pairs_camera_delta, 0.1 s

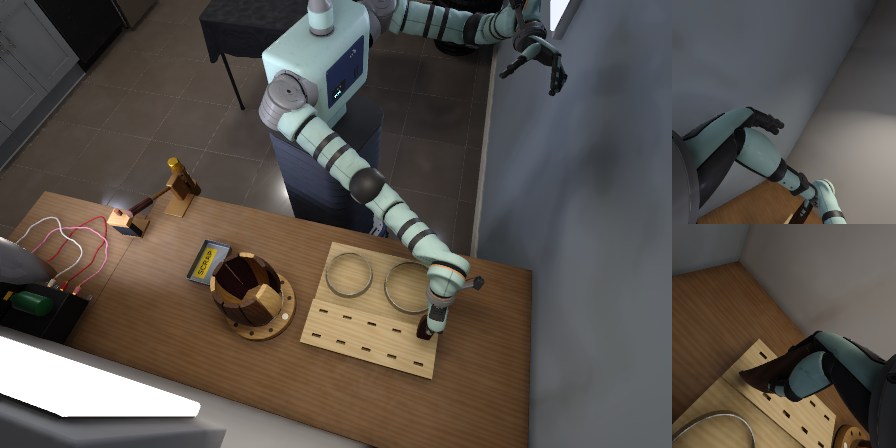R 248 245 898, 11 29 95, -25 93 -26, 9, tips 13 25 104, 18 46 105, 4 46 105. L 389 -290 717, -58 80 -16, -76 -45 47, 81, tips 13 10 103, 18 -89 104, 3 -89 105. Base. Camera 1115, -5 -48 -88

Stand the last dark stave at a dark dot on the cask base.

R: position x=-1 y=-11 z=-19 grip=-9 thumb thumb_x=+1 thumb_y=+12 thumb_z=-3 index index_x=-1 index_y=-9 index_z=-3 middle middle_x=+0 middle_y=-4 middle_z=-2 | L: position x=+0 y=+0 z=+0 | base forward=+0 left=+0 turn_left=+0.0
